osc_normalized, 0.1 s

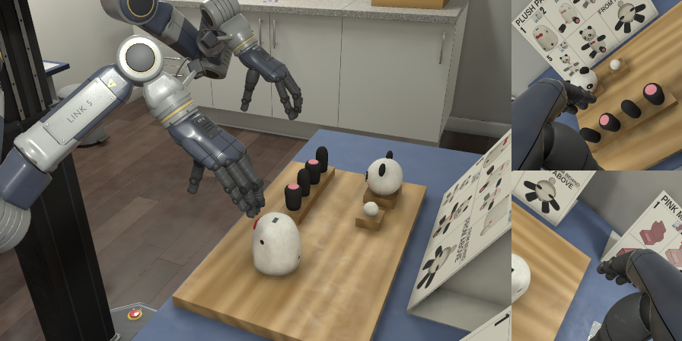R 506 -140 240, 0 0 -100, 100 0 0, 96, tips 15 -12 123, 21 106 124, 4 106 125, -13 107 122, -28 104 102. L 416 219 232, 0 0 -100, -100 0 0, 96, tips 15 12 123, 21 -106 124, 4 -106 125, -13 -107 122, -28 -104 102. Base. Camera 861 -716 654, -40 78 -48, 90 44 -4

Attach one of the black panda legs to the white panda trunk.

[-0.002, -0.003, -0.059, 0.000, 0.000, 0.000, -1.00, 0.000, 0.000, 0.000, 0.000, 0.000, 0.000, 0.000, 0.000, 0.000, 0.000, 0.000, 0.000, 0.000, 0.000, 0.000, 0.000, 0.000, -0.055, 0.000, 0.000, 0.000, -1.00, 0.000, 0.000, 0.000, 0.000, 0.000, 0.000, 0.000, 0.000, 0.000, 0.000, 0.000, 0.000, 0.000, 0.000, 0.000, 0.000, 0.000, 0.000]
